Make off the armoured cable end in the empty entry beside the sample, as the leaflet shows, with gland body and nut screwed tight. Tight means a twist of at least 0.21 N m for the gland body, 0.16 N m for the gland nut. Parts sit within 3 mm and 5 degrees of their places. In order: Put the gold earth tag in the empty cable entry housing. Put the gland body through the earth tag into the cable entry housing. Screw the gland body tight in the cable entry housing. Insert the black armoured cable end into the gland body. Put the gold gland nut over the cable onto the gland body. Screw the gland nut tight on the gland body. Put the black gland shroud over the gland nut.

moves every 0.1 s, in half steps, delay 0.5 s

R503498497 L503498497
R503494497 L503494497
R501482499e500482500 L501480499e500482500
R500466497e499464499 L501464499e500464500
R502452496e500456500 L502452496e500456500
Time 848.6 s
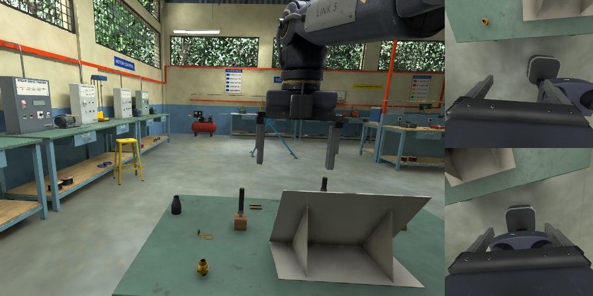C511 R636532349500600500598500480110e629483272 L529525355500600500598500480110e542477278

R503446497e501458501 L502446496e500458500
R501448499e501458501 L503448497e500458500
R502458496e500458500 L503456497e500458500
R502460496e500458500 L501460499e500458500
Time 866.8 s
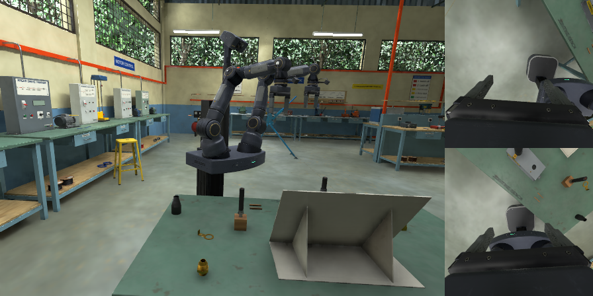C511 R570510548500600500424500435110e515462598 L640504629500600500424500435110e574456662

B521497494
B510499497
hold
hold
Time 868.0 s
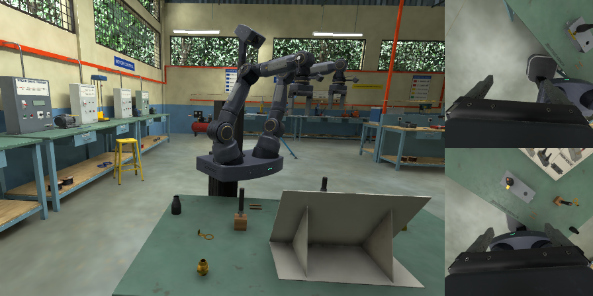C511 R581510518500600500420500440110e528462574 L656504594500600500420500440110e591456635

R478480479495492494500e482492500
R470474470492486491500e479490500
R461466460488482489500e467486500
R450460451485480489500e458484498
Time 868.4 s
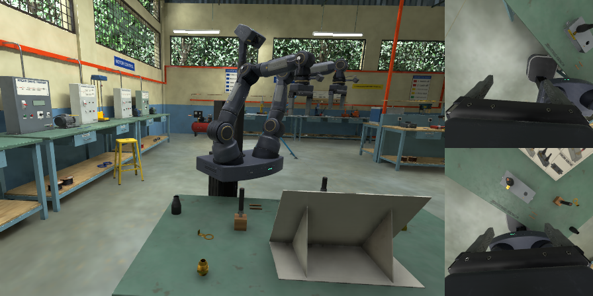C511 R581510518500600500420500440110e528462574 L656504594500600500420500440110e591456635

R439458442482476489500e452484495
R428460435482474489500e445482493
R416462428481472490500e438482488
R402470421478468493500e434482484
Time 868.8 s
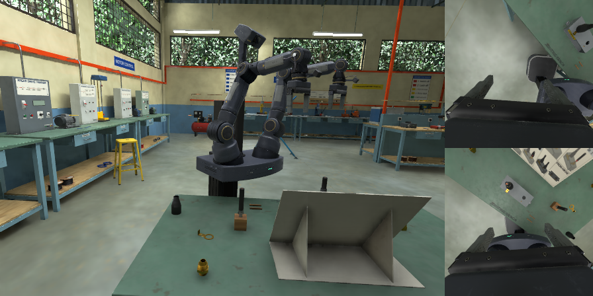C511 R577506512506600495425501434110e522459574 L656504594500600500420500440110e591456635

R394482418478466496500e430486479
R388498415479466500500e429486472
R381516413480464505500e430490466
R381532419483462508500e433494461
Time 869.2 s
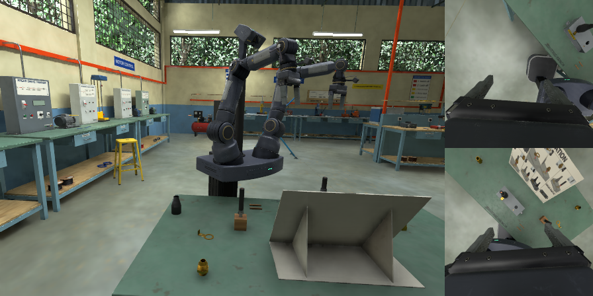C511 R563497499516597484439497421110e510455572 L656504594500600500420500440110e591456635

R380552420485460511500
R384572427486458515500
R389590436489454518500e442502444
R399604448493452522500e445506439
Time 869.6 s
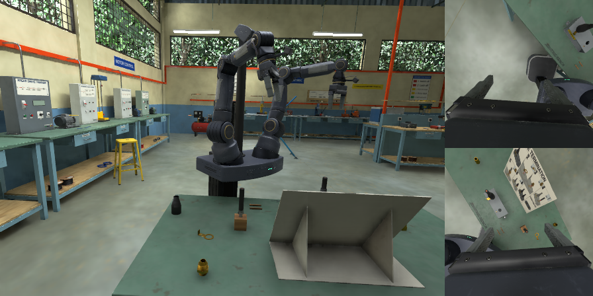C511 R540495480524594474461485409110e495452566 L656504594500600500420500440110e591456635

R407616460497450524500e452510435
R418618472499448523500e462512437
R427620485502446523500e469514436
R437620495504446523500
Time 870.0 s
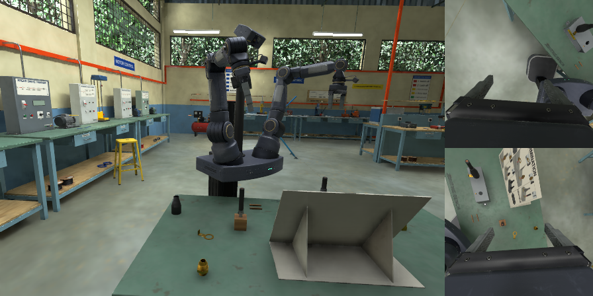C511 R515508464525593472492473404110e481452554 L656504594500600500420500440110e591456635

R445612504506448522500
R450608513507448520500
R458596519508450517500e496516450
R465580521506454516500e504514456
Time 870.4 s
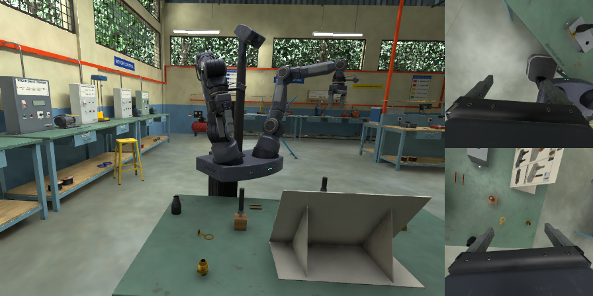C511 R496533455519596479534474410110e472455539 L656504594500600500420500440110e591456635

R472568523506458513500e505512461
R473556521507466510500e502512466
R481546520507472507500e504510472
R486532515505480506500
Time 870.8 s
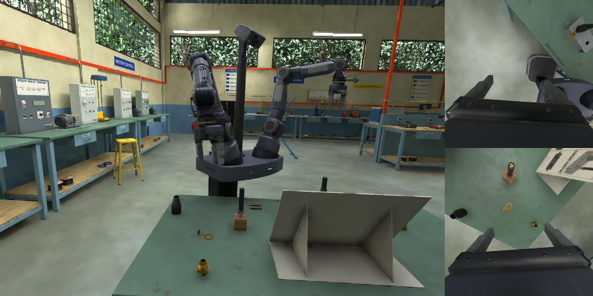C511 R485558456510599491570486430110e469459526 L656504594500600500420500440110e591456635

R491518511503486506500
R495508507
R497502503500498500500
hold
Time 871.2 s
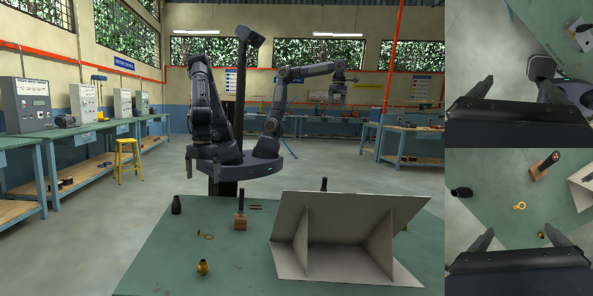C511 R479573460503600498588497453110e470461519 L656504594500600500420500440110e591456635

hold
hold
hold
hold
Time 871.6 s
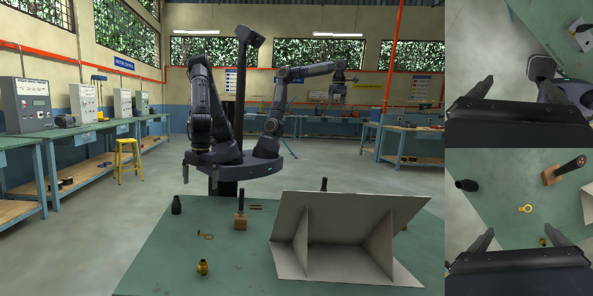C511 R477576462500600500592500461110e470462517 L656504594500600500420500440110e591456635

R500496503
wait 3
R499514501500500500460
R497534503500500500460
R497560503500500500460
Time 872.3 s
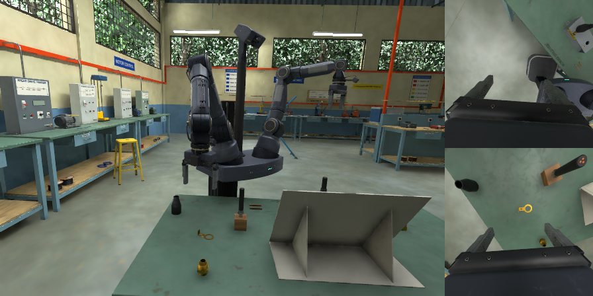C511 R477576462500600500592500461110e470462517 L656504594500600500420500440110e591456635

R499582501
R500604503
R500612503500500500460
R499604501500500500460
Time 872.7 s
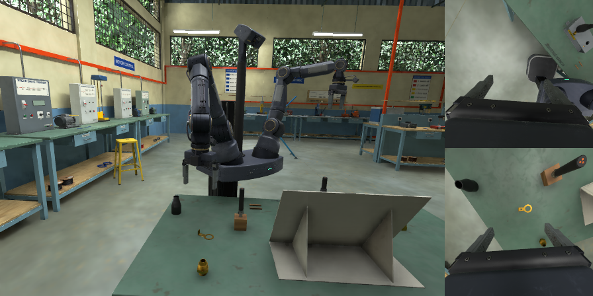C511 R477578462500600500592500461110e470463515 L656504594500600500420500440110e591456635

R499592501499500501460
R500566503499500501460
R500538503499500499471
R499518501
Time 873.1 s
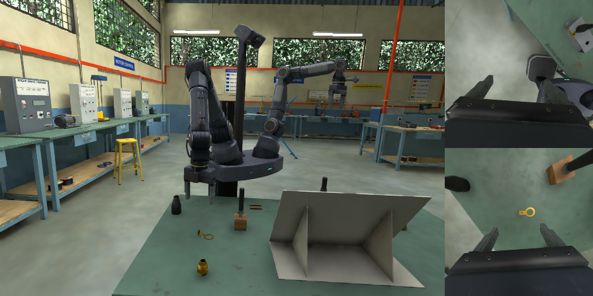C511 R477598463500600501592500461076e470474499 L656504594500600500420500440110e591456635

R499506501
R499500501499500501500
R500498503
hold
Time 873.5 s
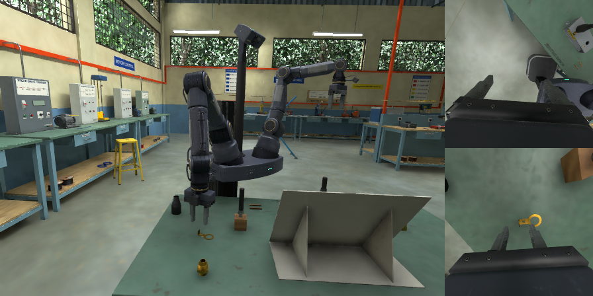C511 R477616462500600501592500461029e470484489 L656504593500600500420500440110e591456635

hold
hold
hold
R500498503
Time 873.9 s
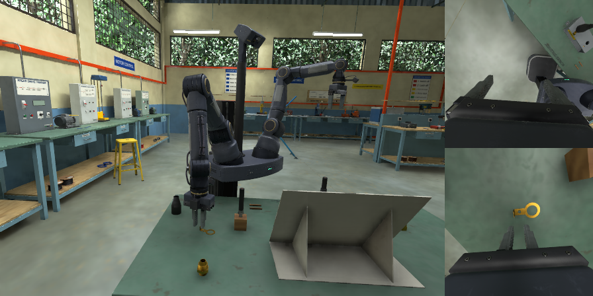C511 R477618462500600500592500461022e471485488 L656504594500600500420500440110e591456635

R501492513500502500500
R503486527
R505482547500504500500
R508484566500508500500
